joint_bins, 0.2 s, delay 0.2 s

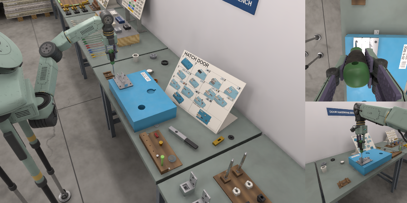R joints -71 119 80 69 65 109 -95, 695 289 272, 0 0 -100, 100 1 0, 31. Torso joints 608. Base. Camera 349 -979 1042, 33 67 -67, 89 -45 0

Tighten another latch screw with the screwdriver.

128 124 122 130 133 131 79 2 129 128 128 128
